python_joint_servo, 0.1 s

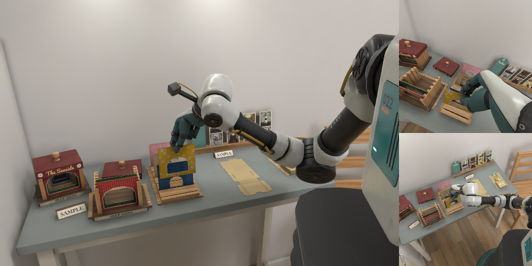R joints 8 34 124 8 -97 79, 456 -389 163, 32 21 -93, 47 -88 -3, 0, tips 15 41 124, 24 52 125, 6 53 125, -10 40 60, -21 40 54. Torso joints 364. Base. Camera 235 368 526, 18 -91 -38, -98 -19 -2
arm.servo_j([0.143, 0.585, 2.165, 0.145, -1.696, 1.380])
arm.gripper.move(0.000)
arm.move_thumb(0.015, 0.041, 0.124)
arm.move_index(0.024, 0.052, 0.125)
arm.move_middle(0.006, 0.053, 0.125)
arm.move_ring(-0.010, 0.040, 0.060)
arm.move_little(-0.021, 0.040, 0.054)
torso.move(0.364)
base.move(0.000, 0.000, 0.000)

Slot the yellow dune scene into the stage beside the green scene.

arm.servo_j([0.336, 0.427, 2.140, -0.029, -1.822, 1.193])
arm.move_thumb(0.017, 0.054, 0.118)
arm.move_index(0.022, 0.045, 0.123)
arm.move_middle(0.006, 0.047, 0.122)
arm.move_ring(-0.010, 0.040, 0.059)
arm.move_little(-0.021, 0.040, 0.053)
